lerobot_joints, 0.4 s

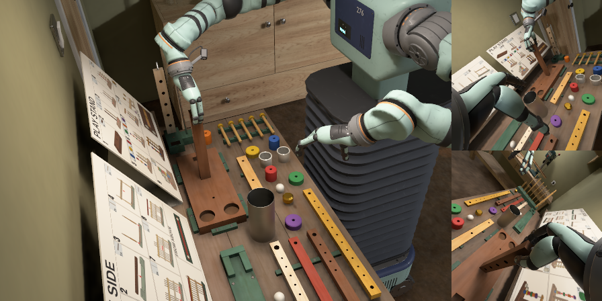R joints 84 26 -64 61 128 -76 -26, 547 40 245, 2 3 -100, -1 100 3, 19, tips 13 22 104, 18 54 105, 4 54 105. L joints -20 71 28 134 113 -67 21, 327 313 261, 2 -31 -95, -88 45 -16, 81, tips 13 10 103, 18 -89 104, 3 -90 105. Torso joints 307. Base. Camera 691 941 882, -18 -75 -64, -95 30 -9
{"right_j1.pos": 83.6, "right_j2.pos": 26.5, "right_j3.pos": -63.8, "right_j4.pos": 61.3, "right_j5.pos": 128.0, "right_j6.pos": -75.6, "right_j7.pos": -25.7, "right_grip.pos": 24, "right_thumb_x.pos": 13.3, "right_thumb_y.pos": 22.1, "right_thumb_z.pos": 104.4, "right_index_x.pos": 18.0, "right_index_y.pos": 53.9, "right_index_z.pos": 105.4, "right_middle_x.pos": 3.8, "right_middle_y.pos": 54.4, "right_middle_z.pos": 105.2, "left_j1.pos": -19.8, "left_j2.pos": 71.0, "left_j3.pos": 28.0, "left_j4.pos": 133.6, "left_j5.pos": 112.8, "left_j6.pos": -67.3, "left_j7.pos": 21.4, "left_grip.pos": 100, "left_thumb_x.pos": 12.7, "left_thumb_y.pos": 10.3, "left_thumb_z.pos": 103.3, "left_index_x.pos": 17.8, "left_index_y.pos": -89.1, "left_index_z.pos": 104.2, "left_middle_x.pos": 3.4, "left_middle_y.pos": -89.6, "left_middle_z.pos": 105.2, "t1.pos": 307.0, "forward.pos": 0.0, "left.pos": 0.0, "turn_left.pos": 0.0}

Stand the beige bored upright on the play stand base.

{"right_j1.pos": 86.3, "right_j2.pos": 27.5, "right_j3.pos": -62.8, "right_j4.pos": 61.8, "right_j5.pos": 130.1, "right_j6.pos": -78.4, "right_j7.pos": -23.0, "right_grip.pos": 47, "right_thumb_x.pos": 13.3, "right_thumb_y.pos": 14.3, "right_thumb_z.pos": 104.4, "right_index_x.pos": 18.0, "right_index_y.pos": 64.4, "right_index_z.pos": 105.4, "right_middle_x.pos": 3.8, "right_middle_y.pos": 64.6, "right_middle_z.pos": 105.2, "left_j1.pos": -19.8, "left_j2.pos": 70.9, "left_j3.pos": 28.1, "left_j4.pos": 133.6, "left_j5.pos": 112.8, "left_j6.pos": -67.3, "left_j7.pos": 21.4, "left_grip.pos": 100, "left_thumb_x.pos": 12.7, "left_thumb_y.pos": 10.3, "left_thumb_z.pos": 103.3, "left_index_x.pos": 17.8, "left_index_y.pos": -89.1, "left_index_z.pos": 104.2, "left_middle_x.pos": 3.4, "left_middle_y.pos": -89.6, "left_middle_z.pos": 105.2, "t1.pos": 307.1, "forward.pos": 0.1, "left.pos": -0.1, "turn_left.pos": 0.0}
